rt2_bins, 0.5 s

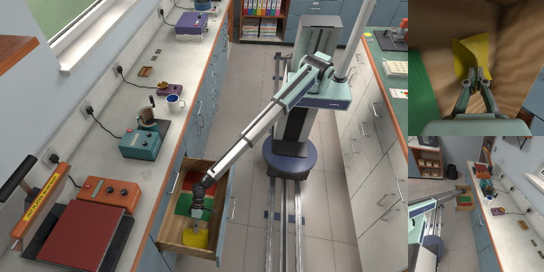R 882 -559 521, 66 3 -75, 75 3 66, 2. Base. Camera 1394 -319 1921, -64 -18 -75, -20 98 -6

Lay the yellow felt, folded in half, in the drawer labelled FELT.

0 127 129 127 129 126 128 213 128 128 128
